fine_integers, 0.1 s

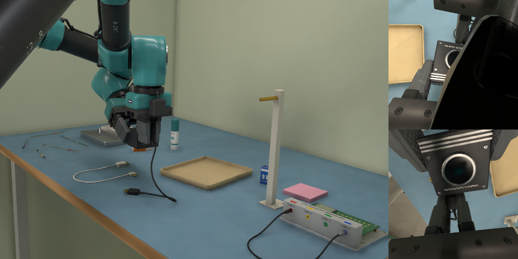R 694 -56 926, 0 -1 -100, 90 -43 1, 14. L 742 7 917, -36 -74 -57, -89 45 -1, 60. Camera -148 -612 1173, 87 45 -22, 47 -88 4
69415,-5632,92567,26503,16723,-38,1393,74206,700,91733,11772,-19145,6259,5976

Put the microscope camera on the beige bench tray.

69522,-5436,92567,26499,16721,-34,30,74208,702,91772,11763,-19133,6267,4981
